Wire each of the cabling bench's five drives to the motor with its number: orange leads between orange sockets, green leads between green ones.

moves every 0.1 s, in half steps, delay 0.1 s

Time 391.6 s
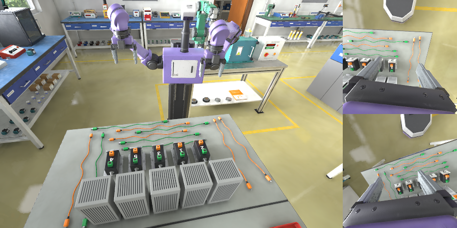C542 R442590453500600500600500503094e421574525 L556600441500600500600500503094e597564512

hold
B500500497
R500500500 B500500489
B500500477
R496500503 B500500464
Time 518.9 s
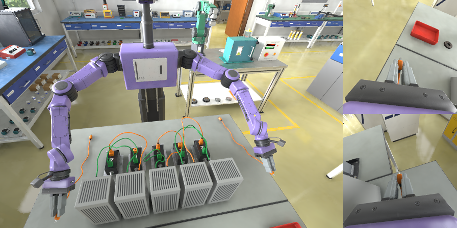C542 R397668295505565425400504497015e369610413 L627674344527568432408496460015e593612459

R539356534490498485500 L402386500498510512500
R546366545490498485500 L396386504496508512500
R559384556489496487500 L391386505496508512500
R568406563490496485500 L389390509493508512500
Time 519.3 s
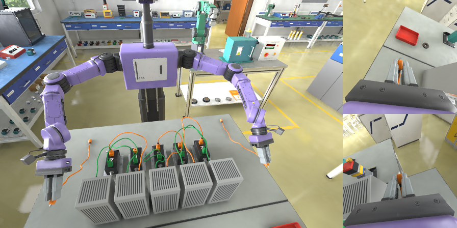C542 R403643300510560421401511496015e361602419 L611654344518569430407489465015e597605465

R580434574491494486500 L383396515492510511500
R590460582495492484500 L379404519490510510500e507480522
R600500589501490485500 L373432525489510512500e506490519
R604538589506488485500 L374466528491510513500e503500515
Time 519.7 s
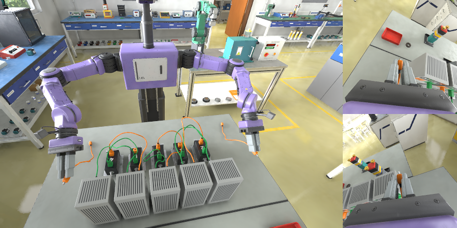C542 R416629313517555418402519492015e355599424 L591636346510566426406481471015e599599470

R598578584514486487500 L384520527493510512500e503510511
R584604572517486489500 L400568522498512512500e499522502
R560612553518486492500 L424606516500512513500
R539608534517488493500 L443618513502512513500
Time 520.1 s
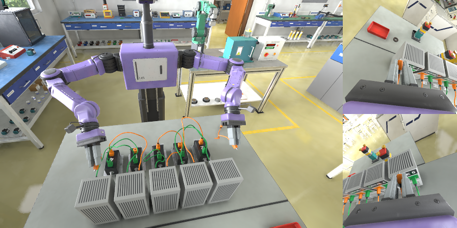C542 R433639328528557423405528487015e355602425 L570636351501563423406474477015e600601472

R518590517514492496500 L462612507502510510500
R508570502509496496500e507524495 L475590500501508507500
R500542482505498496500 L490558485499506506500
R500522470502500496500 L501528473
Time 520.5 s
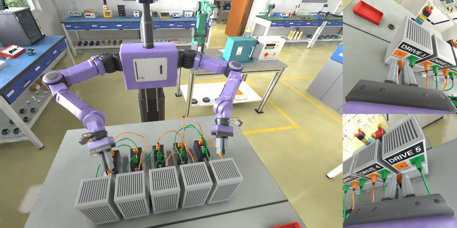C542 R438656332534563430407532484015e357605423 L562655352492564423407468483015e599606470

R499506472 L504508475
hold
hold
L500498500
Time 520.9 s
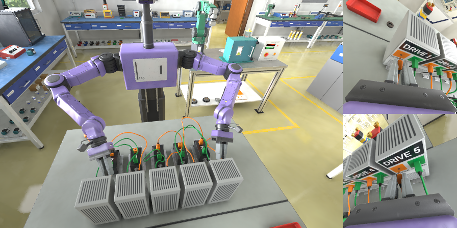C542 R438659327535563430407534484015e359607421 L562659348490563423407466484015e598607467

hold
hold
R501500494 L501500494
R501500489 L501500489
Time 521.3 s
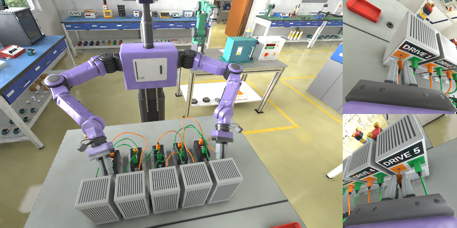C542 R438659327535563430407534484015e359607421 L562659348490563423407466484015e598607467

R503500486 L501500485
R504502484498500499500 L502502483497500501500
R503504481 L503502481
R503504481498502499500 L503504481
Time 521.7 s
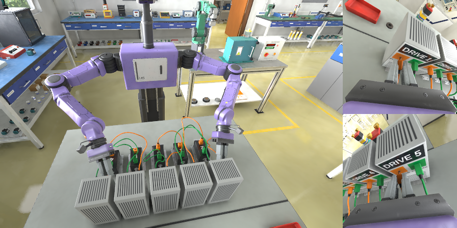C542 R439659325535563430407534484015e360607420 L563659346490563423407466484015e597607465

R505504482 L502506483498498499500
hold
hold
hold
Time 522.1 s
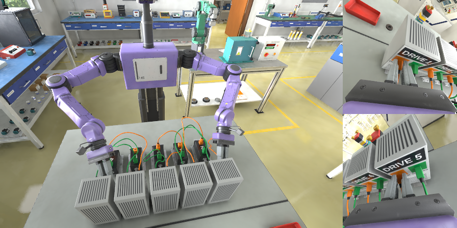C542 R439659323534562429407534485015e361607419 L563659344491562422407466484015e596608464

R504506488498500499500 L502506488500500500500
R505508482 L503508481
R504508480 L502508479
R505508478 L503508477
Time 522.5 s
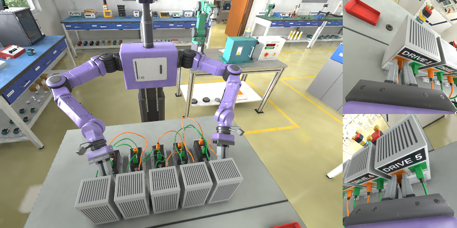C542 R439659323534562429407534485015e362607418 L563659344491562422407466484015e596608463

hold
hold
hold
R503506490 L501506489
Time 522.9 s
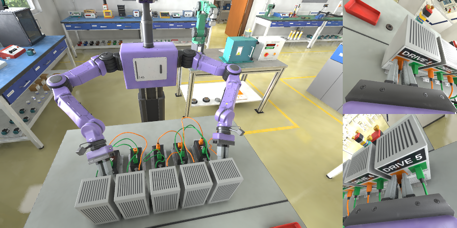C542 R439659323535562429407534485015e362607418 L563659344490562422407466484015e595607462

R502504501500500500500 L500504500500500500500
R501502503 L499504502e505504512
Le502506505
hold
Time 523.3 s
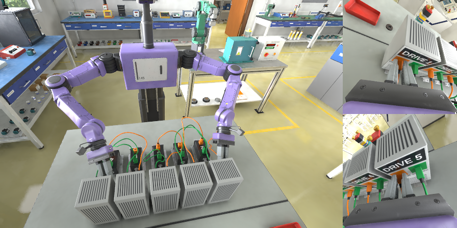C542 R439659323535562429407534485015e361607419 L563659344490562422407466484015e596607464

hold
hold
R502502501502498501512 L500502500502500501512
hold
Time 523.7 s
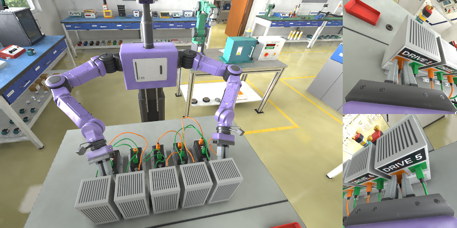C542 R439659323534561429407534485015e361607419 L563659344490562422407466484015e596608464

L500502500
hold
hold
hold
R490482519 L502482522
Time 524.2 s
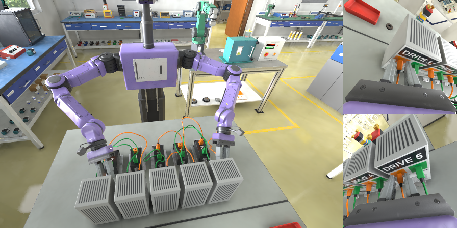C542 R439659323535562430407534484027e361607419 L563659344490562422407466484027e596608464

R480466537501504498500 L504460543500498500500
R477448540503516495500e468490531 L508426557497490501500
R481436535506530489500 L508398561495478502500
R486418535501540485500 L512372558492468502500
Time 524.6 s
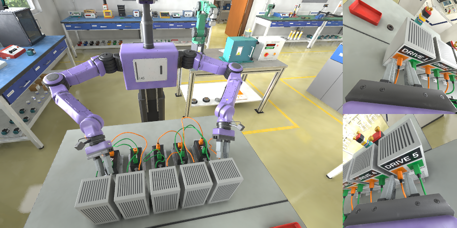C542 R437654328533562429407535487027e357605423 L564654349492562422408466483027e599605470

R483400541496546482500 L517362557491462504500e514476550
R472386553491552479500 L523368560489456508500e512478545
R457384563492556477500 L526386566491454509500
R441404573499558477500 L528414567494452508500
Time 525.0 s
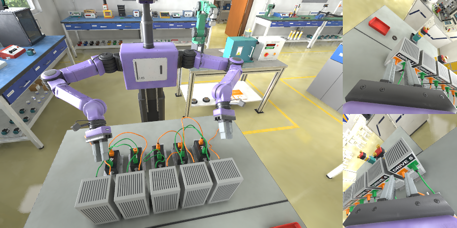C542 R433638335520559422411545511027e354602426 L566631360507558419414462465027e602600479

R428430575510558478500 L529446565498452508500
R424462575523556483500 L530478559503454506500
R424488575532552487500 L532502555506456506500
R429510582540550489500 L531522553509456505500
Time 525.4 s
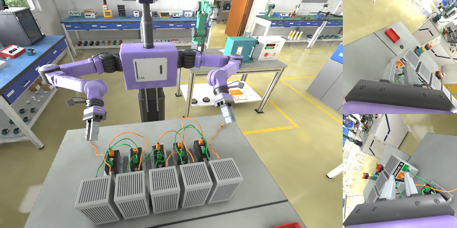C542 R422624348500560420427555541027e349598433 L571619372527557422429457444027e603598484

R433524587543548491500 L533532554511456506500
R441536593547546493500 L531544557513454505500
R446546598548546496500 L533554558513454505500
R452556599542548497500e494502511 L534566563513452505500
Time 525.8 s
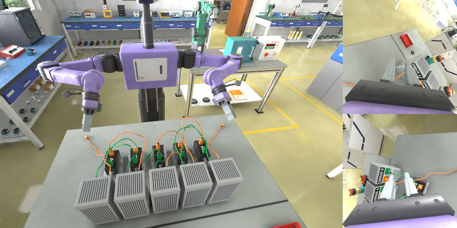C542 R410627363484578439447545572027e346595437 L577624381544562435448459425027e603597484

R455564598537552499500e494510511 L535576566515448506500
R459576589526558502500 L536582573516446508500
R463584578513562505500 L533588574515446510500
R464594563503564506500 L530590575516446513500
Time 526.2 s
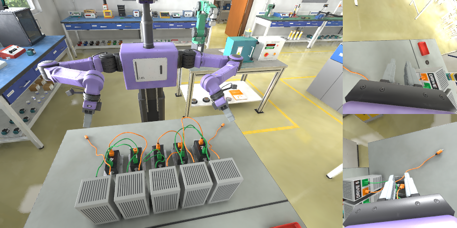C542 R402638380470589465473528592027e345596439 L583636393558569456475464410027e603599483

R465600549496564507500 L529590574515446515500
R461606536498564508500 L525590577514444516500
R456610527504562509500 L520590577514444516500e497518501
R450608521516558508500 L515586574517446516500
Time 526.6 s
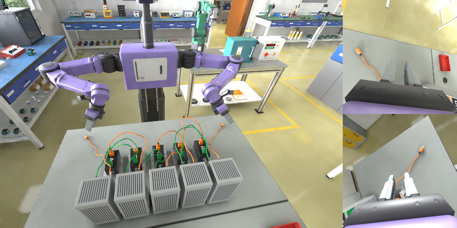C542 R396655390456587479509527596027e345599438 L588652406562577482508471405027e603600484

R448600517528554508500 L512582567518450514500
R448586517537550504500 L508574561517454511500
R452572518541548499500 L506570557516460508500
R459558521542546493500e513520484 L506568557517462507500
